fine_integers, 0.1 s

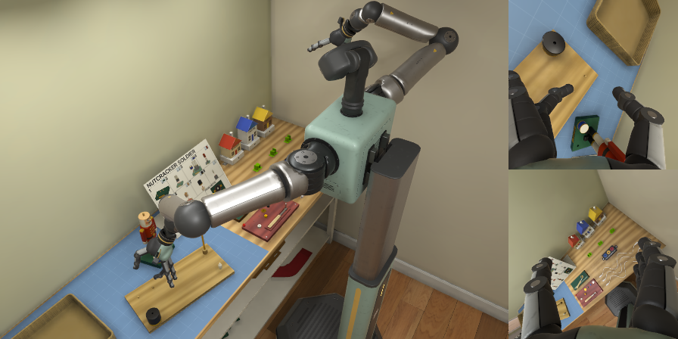R 401 -481 630, 63 -11 -77, -58 -73 -36, 126, tips 0 -75 145, 23 74 147, 0 74 147, -23 74 147. L 506 573 178, 28 53 -80, 80 34 50, 60, tips 0 40 145, 23 -102 129, 0 -38 146, -23 -102 129. Base. Camera -367 1024 1366, 48 -60 -64, -80 -60 -4
40126,-48127,62972,-26117,10808,-10004,12610,0,-7531,14509,2303,7364,14673,0,7364,14674,-2303,7364,14674,50610,57273,17785,-15045,-25429,-9722,6033,0,3973,14498,2303,-10236,12946,0,-3830,14614,-2303,-10233,12944,0,0,0

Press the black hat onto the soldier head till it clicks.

40145,-48135,62955,-26108,10810,-10009,12610,0,-7528,14510,2303,7360,14675,0,7360,14675,-2303,7360,14675,48638,59059,15523,-17647,-22406,-9857,6101,0,4014,14500,2303,-10235,12958,0,-3864,14617,-2303,-10246,12975,-6,4,0
